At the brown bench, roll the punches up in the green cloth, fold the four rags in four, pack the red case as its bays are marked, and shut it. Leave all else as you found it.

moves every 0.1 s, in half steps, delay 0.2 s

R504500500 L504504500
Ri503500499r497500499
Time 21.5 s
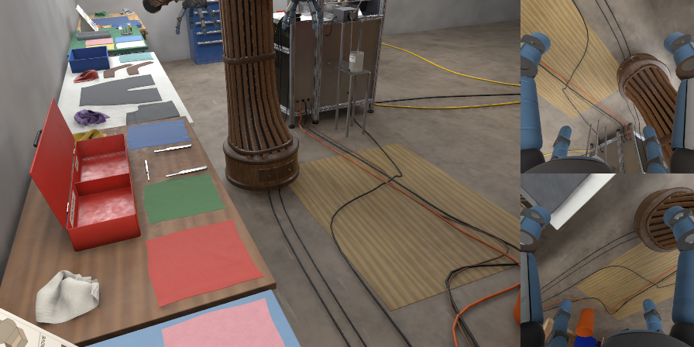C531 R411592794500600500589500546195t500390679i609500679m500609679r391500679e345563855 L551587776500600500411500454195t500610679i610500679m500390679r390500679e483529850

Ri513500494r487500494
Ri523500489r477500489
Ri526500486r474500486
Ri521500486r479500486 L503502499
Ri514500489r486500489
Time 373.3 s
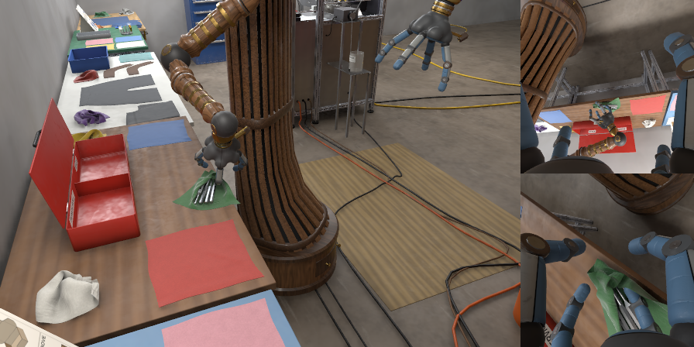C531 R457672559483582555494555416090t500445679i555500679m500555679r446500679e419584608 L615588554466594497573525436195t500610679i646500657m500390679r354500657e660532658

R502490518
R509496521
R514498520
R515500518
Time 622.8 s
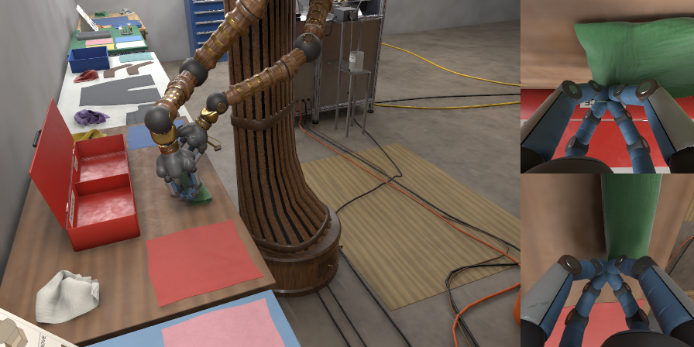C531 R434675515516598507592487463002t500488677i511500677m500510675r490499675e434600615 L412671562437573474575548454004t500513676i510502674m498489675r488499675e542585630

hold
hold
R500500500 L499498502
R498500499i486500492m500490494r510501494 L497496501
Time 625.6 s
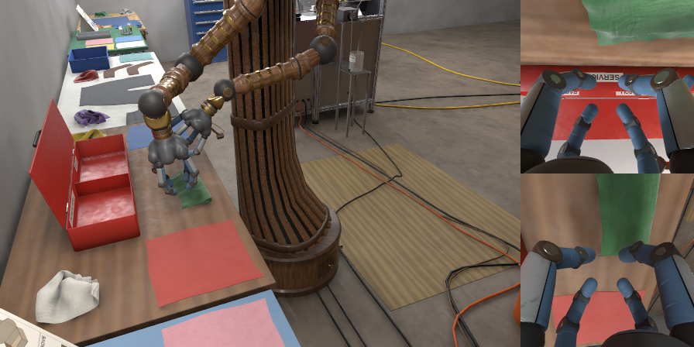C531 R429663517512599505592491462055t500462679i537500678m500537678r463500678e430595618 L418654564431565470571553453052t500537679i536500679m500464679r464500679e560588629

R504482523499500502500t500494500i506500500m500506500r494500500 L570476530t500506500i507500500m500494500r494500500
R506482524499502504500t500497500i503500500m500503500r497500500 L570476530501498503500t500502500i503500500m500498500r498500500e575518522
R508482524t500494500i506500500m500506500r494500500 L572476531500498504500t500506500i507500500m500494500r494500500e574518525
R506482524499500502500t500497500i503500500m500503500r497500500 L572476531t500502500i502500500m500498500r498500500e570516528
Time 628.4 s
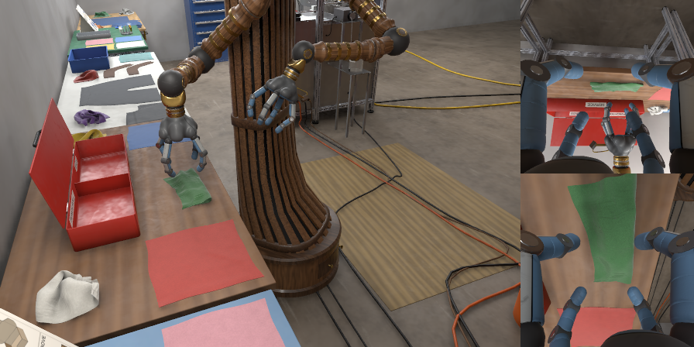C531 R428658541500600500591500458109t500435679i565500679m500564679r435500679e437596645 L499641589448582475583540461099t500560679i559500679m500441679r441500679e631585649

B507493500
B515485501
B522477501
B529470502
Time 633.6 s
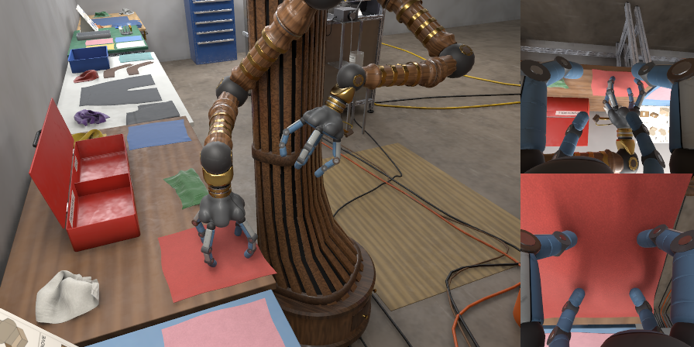C531 R470681460500600500590500456119t500431679i569500679m500569679r430500679e472604565 L526641507449582474584540463099t500560679i559500679m500441679r441500679e657585570

R516502508i503502500
R519500507499500502500i502502500m501501499
R516484504498500506500m501500499r501500500
R513464500496500509500i501500500m500500499
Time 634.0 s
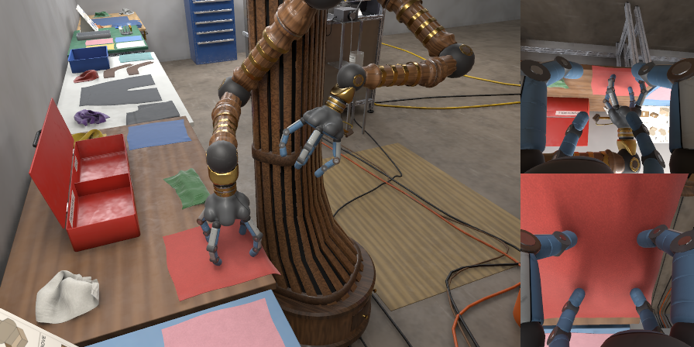C531 R473681462500600500590500456120t500431679i569500679m500570679r430500679e474605566 L526641507449582474584540463099t500560679i559500679m500441679r441500679e657585570

R511452498496500511500t500501500i499499500m499498500
R511456498496500509500i498499500
R506472500498500506500
hold
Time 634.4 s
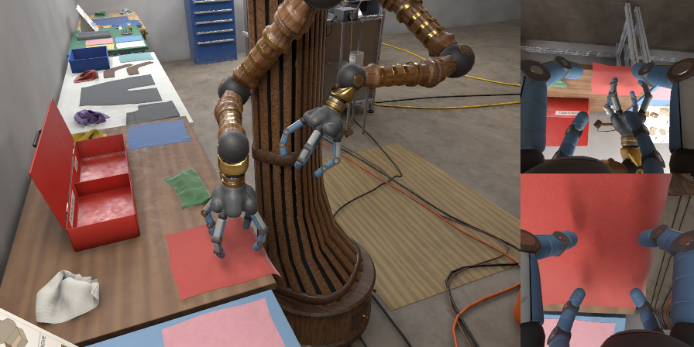C531 R476674461493600497590505456119t500431679i570501679m500570678r431501679e474604567 L526641507449582474584540463099t500560679i559500679m500441679r441500679e657585570

hold
hold
hold
hold
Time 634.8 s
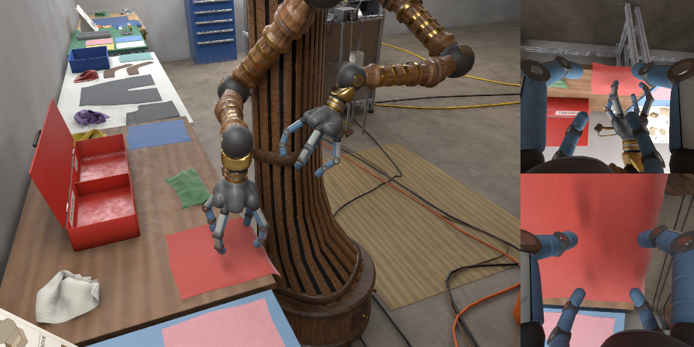C531 R476672461492600497590506456118t500431679i569500679m500569678r431501679e473604567 L526641507449582474584540463099t500560679i559500679m500441679r441500679e657585570

R531492492495498513500t500501500i498500499m500499500r502499499 L476530491498504506500t500498500i499500500m500501500r501500500
R563486481489496528500t500505500i493500499m500493500r507499499 L452560480495506513500t500497500i497500500m500503500r503500500
R576482475487496534500t500502500i498500500m500498500r502500500 L443574476493506514500t500496499i494500499m500506499r506500499
R576482475487496534500t500505500i495500500m500495500r505500500 L443572475493506514500i497500500m500502500r502500500
R573482476487496534500t500505500i495500500m500495500r505500500 L441572476493506514500t500497499i496500499m500503499r503500499
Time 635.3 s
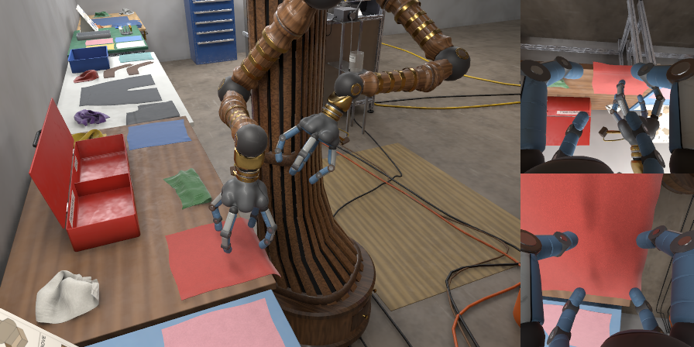C531 R482670459482598493589514457114t500433679i567500678m500567679r433500678e474605565 L521647505445579474581543460097t500558679i559500679m500441679r441500679e653589570

R568486478488496532500r505500500 L444570477493506514500t500494499i492500498m500508498r508500498
R548504486491498524500t500501500i498500500m500498500r502500500 L454560485493504514500t500500501i498500500m500502500r502500500
R526526493493500519500t500505499i492500499m500492499r508500499 L469546491493502512500t500496499i494500499m500506499r506500499
R514534497494500515500t500501500i498500500m500498500r501500500 L474540495494502511500t500500501i502500501m500498501r498500501
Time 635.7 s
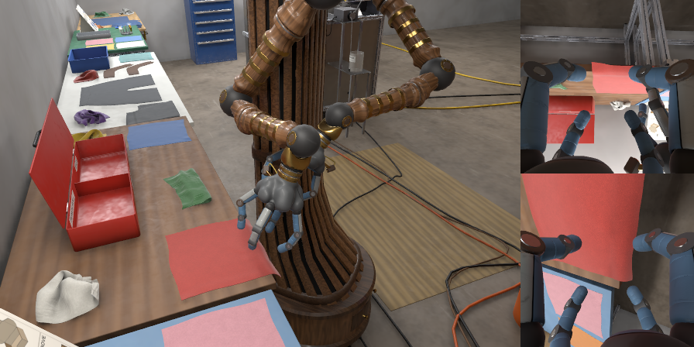C531 R497667453458589483585532458103t500439679i561500679m500561679r439500678e476610555 L508663499435572474574550454087t500554678i552500678m500447678r447500678e642596570

R513534499493500512500t500506499i493500499m500492499r507500499 L474538495494502511500t500499500i501500501m500499501r499500501
R513534499493500512500t500500501i502500501m500501501r499500501 L474540495496500511500t500498500i498500500m500502500r502500500
R513536499494500515500t500501501i501500501 L474540495496500509500t500499500i500500501m500501500r501500500
R513536499494500515500 L474538495496502509500t500497499i496500499m500504499r504500499e471498481
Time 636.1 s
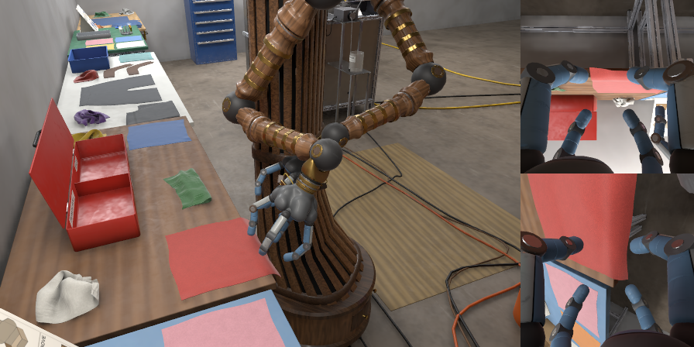C531 R501673451448583479580540456095t500442678i556500678m500556678r443500678e478613550 L502672497429565473568554450084t500552679i551500678m500449678r449500678e637600570

R514534497494502515500m500501500 L474538495496502511500t500499501i500500501m500500501r500500501e471492474
R512534496495502513500 L475538493494502511500t500498500i496500499m500503500r503500500
R511532498493500512500 L477536493495500509500t500500501i501500501m500499501r499500501e464502487
R506518500 L487522495i501500500e475508497
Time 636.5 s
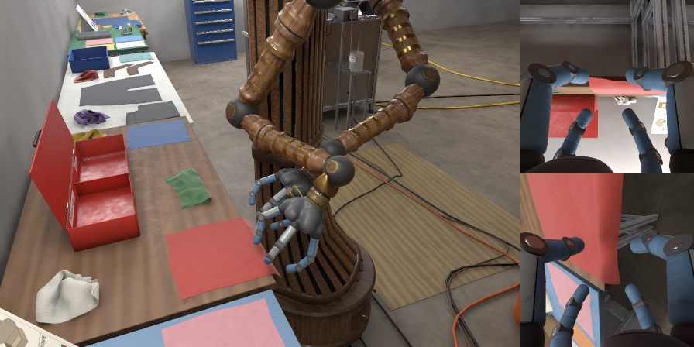C531 R504681450438575476575547453095t500443679i557500679m500557679r442500679e482616546 L496681495424558472563558448079t500550678i549500679m500451678r451500678e631600567

R503504503499500502500 L495508502499500502500
hold
hold
hold
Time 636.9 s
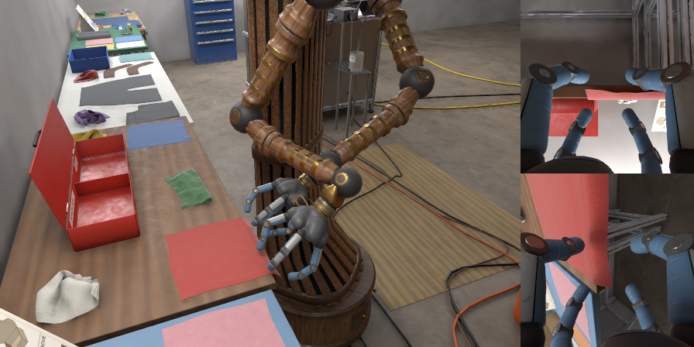C531 R506685449434571475572550452095t500443679i558500679m500557679r442500679e484618544 L492686494421554472560559447079t500550679i549500679m500450679r450500679e626601565

L499498502
R497500501
R497500501
hold
hold
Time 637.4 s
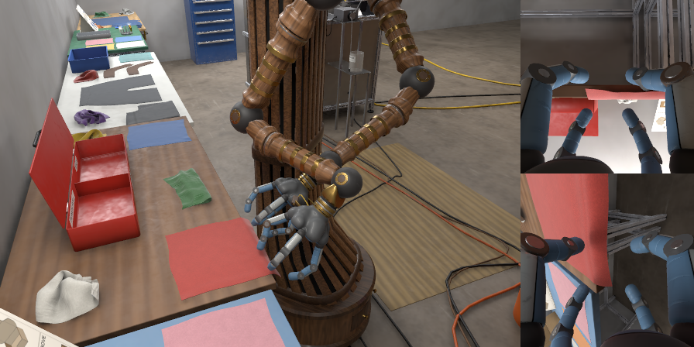C531 R506685449434571475572550452095t500443679i558500679m500557679r442500679e484618544 L493686494421554472560559447079t500550679i549500679m500450679r450500679e626601565

R485498499 L486498497
R474498497500502500500 L474498490
R467500496 L468500488
R467498496500502500500 L470498489
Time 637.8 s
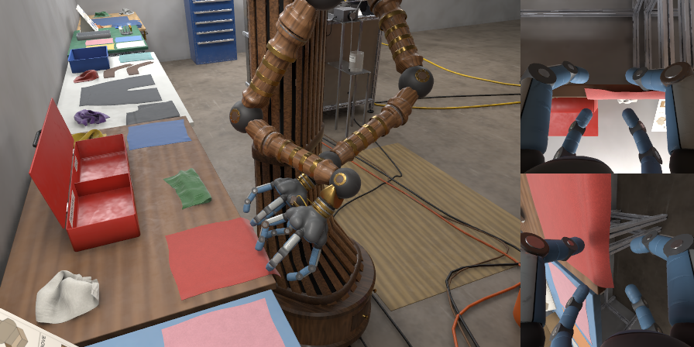C531 R504685448434571475572550452095t500443679i558500679m500557679r442500679e484618544 L491686493421554472560559446079t500550679i549500679m500450679r450500679e625601565

R472498496 L473498492
R479498494 L477498493
R479498494 L481500495
R481496495t500502500i499500500m500499500r501500500 L481496495m500501500r501500500
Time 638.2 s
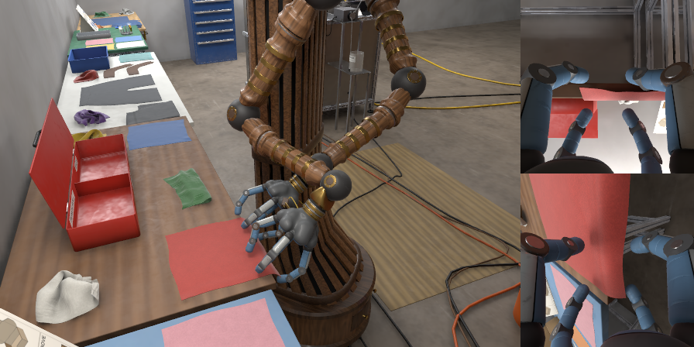C531 R497686447434571476571550451095t500443679i558500679m500557679r442500679e482616545 L484686490421555472560559447079t500550679i549500679m500450679r450500679e618601562

R490492498t500501500 L488492498
R500488500t500502500i497500500m500497500r503500500 L497488503t500499500i499500500
R504486501t500504499i495500499m500495499r505500499 L503486503e506488489
R504488501t500503500i498500500m500498500r502500500 L503486503t500497500i497500500m500502500r502500500
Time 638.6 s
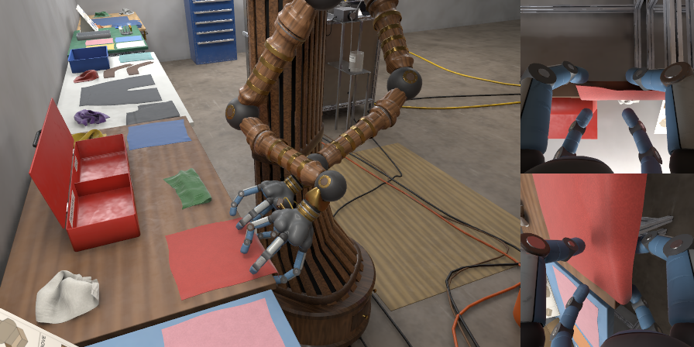C531 R494685446434571476571550451093t500444679i557500679m500557679r443500679e481616545 L481685489421554472560559447079t500550679i549500679m500451679r451500679e614600561

R504490501t500503500i497500500m500498500r503500500 L500488504t500496499i496500499m500505499r505500499
R504490500t500506498i491499498m499492498r508500498 L500490506t500497500i498500500m500502500r502500500
R504490500t500508498i489499498m499488498r511500498 L500490506t500497499i496500499m500504499r504500499
R503492499 L500492506t500493498i490500497m500510497r510500497
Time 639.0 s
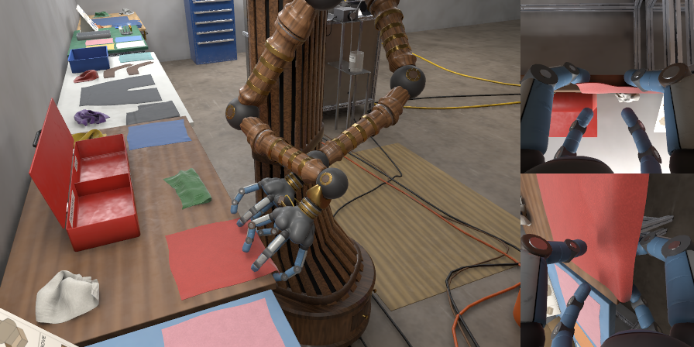C531 R495682445434571476571550451086t500448679i553500679m501554679r447500679e481616545 L482683489421554472560559447072t500546679i546500678m500454679r454500679e616599560

R502492501t500503500m499495499r504500500 L500492506t500488496i483500494m500517494r517500494
R502492501t500502500i495500499m499495499r503500500 L500490506t500489497i484500495m500516495r516500495
R503492499t500503500i496500499 L500490506t500492498i489500497m500511497r511500497
R503492499i496500500m499496500r503500500 L502492505t500494499i493500499m500507499r507500499
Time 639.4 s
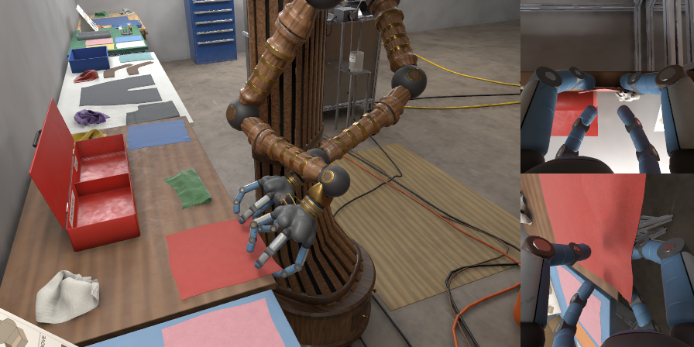C531 R496681445434571476571550451071t500455677i545500677m501545677r456500677e482616545 L482681490421554472560559447056t500539677i537500676m500463676r463500676e617599560

R502494501t500502500i497500500 L502492507t500495499m500505499r505500499
R504494501t500502500i497500500m499496500r503500500 L500492506t500496500i496500500m500504500r504500500
R504494501t500503500i497500500 L498494506t500497500i496500500m500503500r503500500
R502496501t500503500i496500499m500496499r504500499 L499496504t500497500m500503500r503500500
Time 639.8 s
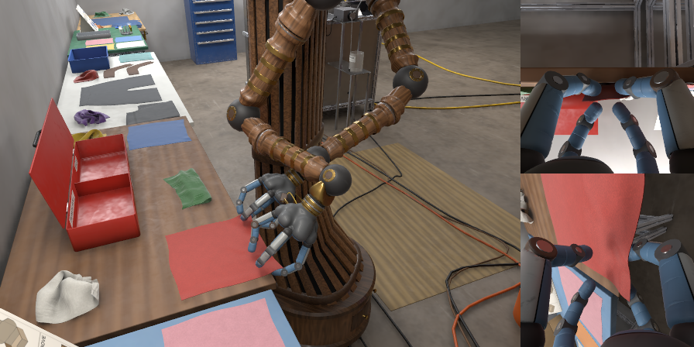C531 R497680444434571476571550451064t500458677i541500677m500542677r459500677e482616544 L482680491421554472560559447033t500528674i525500673m500476673r476500673e619599561

R502496501t500504500i494500499m500495499r505500499 L500496506t500497499i496500499m500504499r504500499
R504496501t500498502i502500502m500503502r497500502 Lt500497499m500504499
R504496501t500501501i500500502m500500502r500500502 L500496506t500496499i496500499m500504499r504500499
R503496499t500505501i497500502m500497502r503500502 Lt500497500
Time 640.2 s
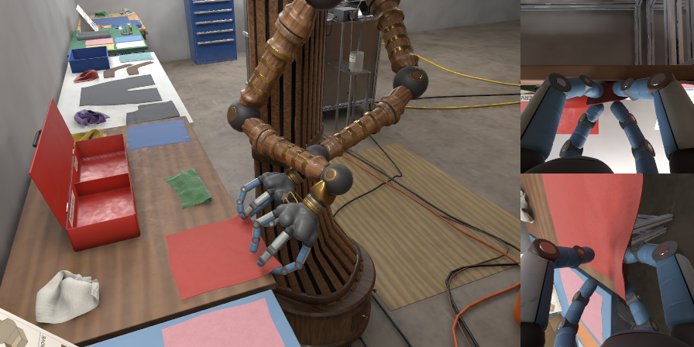C531 R498679444434571476571550451055t500462677i536500676m500537676r464500676e482617544 L482679491421554472560559447025t500525674i521500672m500480672r480500672e619600562

R503496499i497500501m500491501r508500501 L500496504t500497500i497500499m500503499r503500499
R504498501t500505500i494500500m500494500r506500500 L500496504t500498500i497500500m500503500r503500500
R504496501t500505500i495500500m500495500r505500500 L500496506t500498500i497500500
Rt500504500i495500500m500495500r505500500 Lt500498500i497500500m500502500r503500500
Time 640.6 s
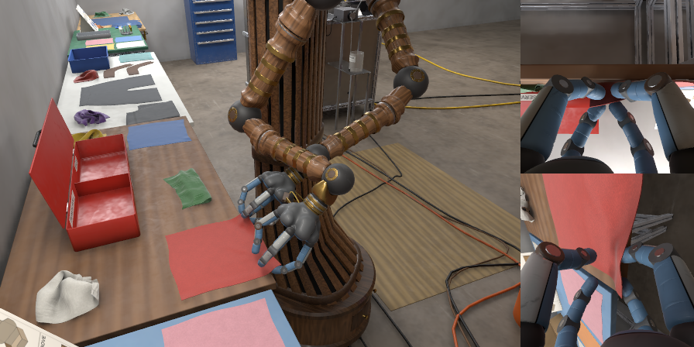C531 R498679444433571476571550451048t500466679i535500679m500534679r466500679e483617543 L482678492421554471560559447017t500521674i517500671m500483671r483500671e620600562

R502498501t500504500i495500500m500495500r505500500 L500498506t500497500m500503500
R502500501t500504500i495500500m500495500r505500500 Li497500499m500503499r503500499
R503500499t500504500i495500500m500494500r505500500 L500500504501500498500t500497499m500503499
R503500499499500497500t500504500i495500500m500495500r505500500 L500502504i497500499m500503499r503500499
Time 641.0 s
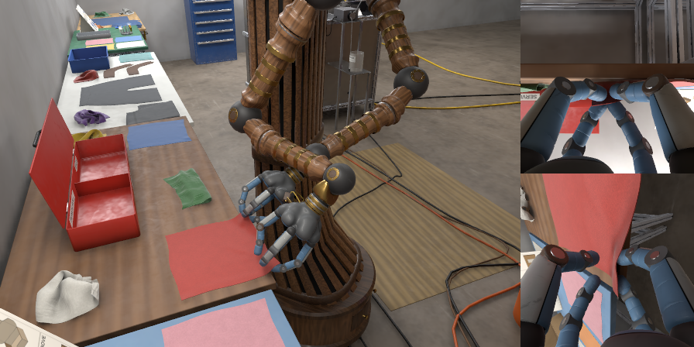C531 R499678443434571476571550451038t500471679i529500679m500528679r472500679e483617543 L482678492421554472560559447012t500518674i514500672m500486672r486500671e620600563

R502500501t500505500i494500500m500494500r506500500 L498502506t500498500r502500500
R501500503501500498500i494500500m500494500r506500500 Lr502500500
R502500501t500505500i494500499m500495499r505500499 L498500506501500498500t500498500i497499499m501503499r503500500
Rt500505500i494500499m500494499r506500499 Lt500497499i496499499r503500499
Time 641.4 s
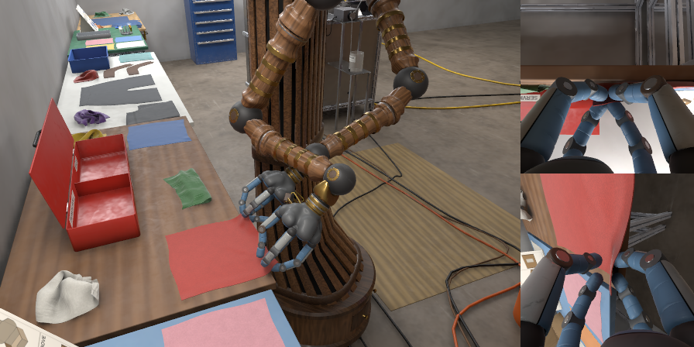C531 R500679443434571476572549451026t500477679i523500679m500522679r478500679e484618543 L482679493421555472561559447009t500516674i513501672m499487672r488500671e620601563

R502500501501500498500t500505500i494500500 L500500506499500497500m501504499r504500499
R502500501t500505500m500495500r505500500 L500502504t500497499i495499499
R502500501t500505500i495500500m500496500r504500500 Lt500497499i495499498m500505498
R502500501t500505500i494500499m500495500r505500500 L498500506501500498500t500496499r505500498
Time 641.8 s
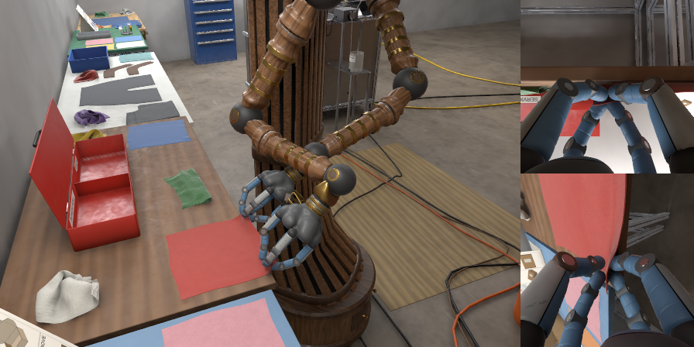C531 R500679442435572476572549451014t500483679i516500679m500516679r484500679e484618543 L482679493422556472562558447008t500515674i513501672m500488672r488500672e620602564

R502500501501500498500t500505500i494500500m500495500r505500500 Li495499497m501506497
R502500501t500505500i494499500m500494500r506501500 L500500506t500495498i494499497
Rt500507499i492499499m499493499r507501499 L500500504r506500497
Rt500508498i496499497m499490500r510501500 Lm501506497
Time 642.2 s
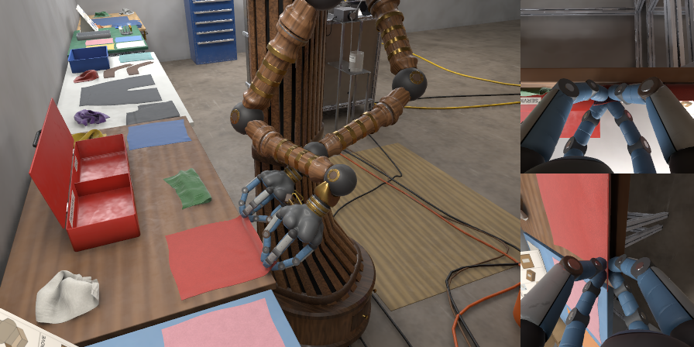C531 R501680442436573477573549451007t500487680i514501681m501513680r487499680e485618542 L482679494423557472562558447007t500515675i512501673m499488673r488500673e620602564

Rt500505497i493499496m499492498r510501499 Li494499497m501507497
Rt500510495i484498493m499485491r515501491 Lt500495497
Rt500514492i476497489m498479485r521502485 Li493499497r507500497
Rt500518490i472498485m497474483r525502482
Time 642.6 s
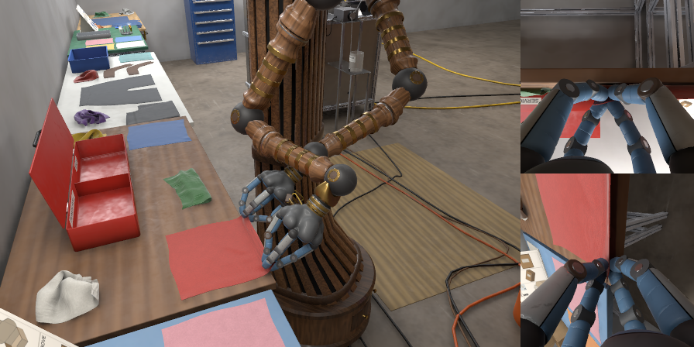C531 R501680442436573477573549451004t500489681i514502682m502512684r488498684e485618542 L483680494423557472562558447006t500515675i512501673m499488673r488500673e620602565

Rt500517490i472498484m498476484
R499498502m498476485r525503484 Lt500494497m501507496
Li493499496
R507498505499500497500 L506498507
R518496509500500494500 L517498511m501508496
R524494511503498493500 L527498514499498502500
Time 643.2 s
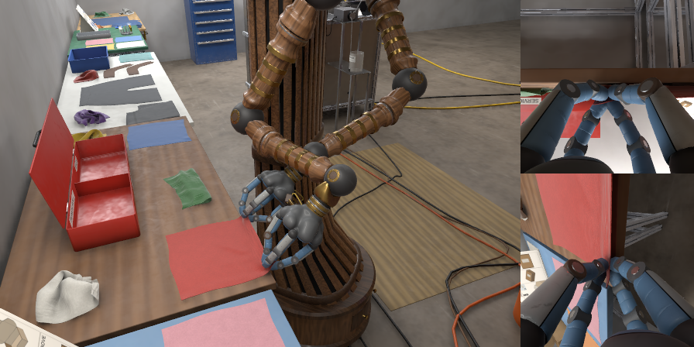C531 R501680442436573477573549451002t500489681i513502683m502511681r488497682e485618542 L482680494423557472562558447006t500514675i512501674m499488674r489500674e620602565

R526494512503498493500 L529498513
R526496512503498493500 L527498512499500502500i492499496r507500496
R524496511504498491500 L526498512499500502500
R524496509504498491500 L525496514499500502500
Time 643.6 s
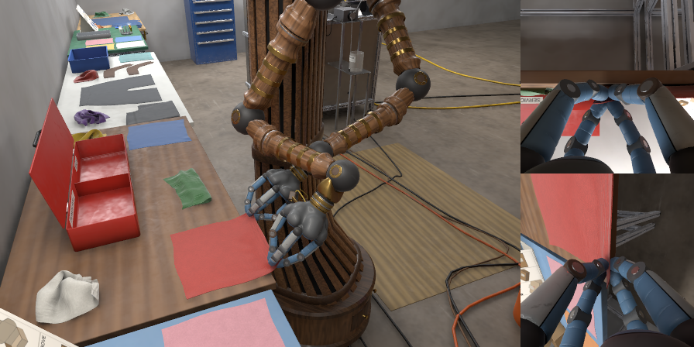C531 R506679444440576477575546453002t500489681i513502683m502511681r488497682e486619543 L487679496423556471562558447006t500514676i512501674m499489674r489500674e625604568

R524496511503498493500 L525496514
R524494511503498493500 L525498514499500502500
R524494511503498493500 L524498515
R511484506504498489500 L514486507499498504500r508500496
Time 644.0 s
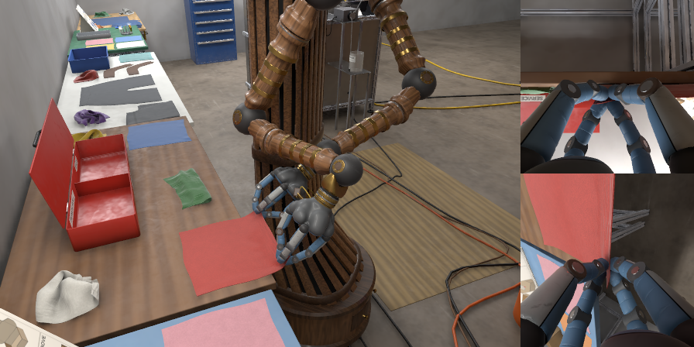C531 R511679445444580478578542455002t500489681i513502683m502511681r488497682e487619544 L493679498422555471562559447006t500514676i511501674m499488674r489500674e631604571

R494468500507498481500 L497470503498498506500
R482458496508498478500 L485462499498498506500
R479458494508498478500 L482462497498498506500t500493497
R471460491510498478500 L476462495498498506500
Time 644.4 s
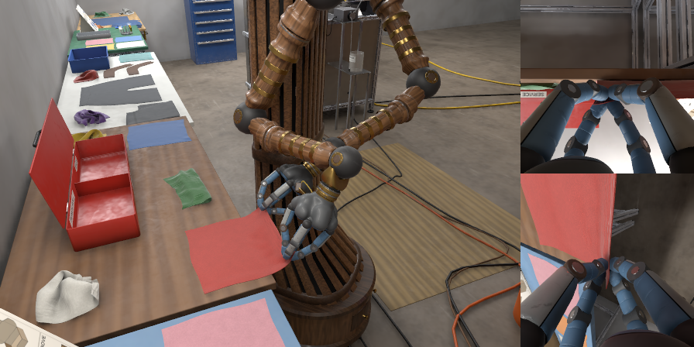C531 R514675447453586480583536458002t500489681i513502683m502511681r488497682e487619545 L496676499421553469560560448006t500515676i511501674m499488674r489500674e635604574

R462460488510496478500 L467464492498500506500m501508495
R456460486508496478500 L461464490498500506500t500493496i492499495m501509495
R456460486508496478500 L459462489r509500495
R456470486507496481500 L459470489499500504500
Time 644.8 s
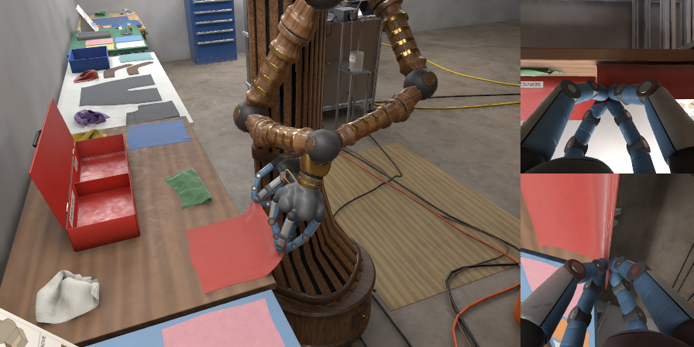C531 R508667445468594487589525462002t500489681i513502683m502511681r488497682e487619547 L491668497419549468558562447006t500514676i511501674m499488674r489500674e633606574

R456482488506498485500 L457482488i491498495
R456488486504500489500 L456490488
R456490486505500491500e493498478 L456490488
R456490488505500491500e477488476 L457490488
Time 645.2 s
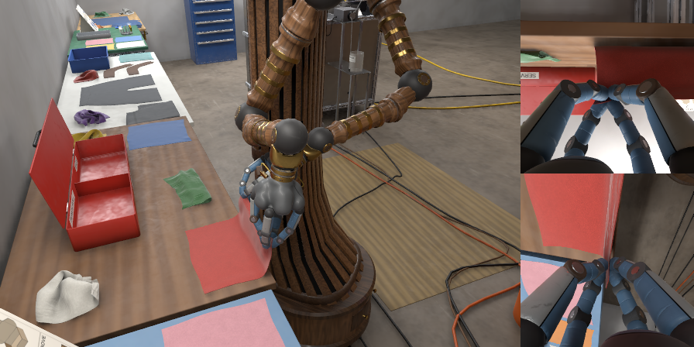C531 R499661441483598492593513465002t500489681i513502683m502511681r488497682e488620545 L482662494418547468557563447006t500514676i511502674m499489674r489500674e626605571

R456490486504500489500e457478478 L457490488
R456496486504500491500e445470482 L457496488500498496500
R456506486503500493500e443464487 L456504488501500492500
R456512488501500492500e444462490 L456510488504500489500
